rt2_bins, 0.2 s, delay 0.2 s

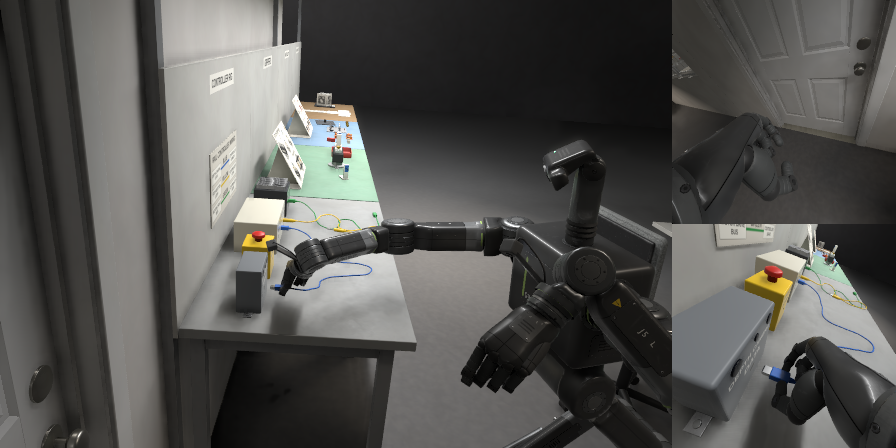R 678 -322 899, 33 -13 -93, -23 -97 5, 4, tips 19 33 107, 20 59 109, 7 45 63, -10 43 56, -22 42 51. L 455 360 1121, 20 -22 -95, -84 -54 -5, 14, tips 17 -26 106, 17 -68 108, 6 -43 74, -10 -40 66, -22 -39 59. Base. Camera 814 908 1590, -21 -91 -36, -98 19 7

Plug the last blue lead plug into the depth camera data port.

0 129 128 128 128 128 128 255 128 128 128 128 128 128 128 128 128 128 128 128 128 128 128 128 128 128 128 128 128 218 128 128 128 128 128 128 128 128 128 128 128 128 128 128 128 128 128 128
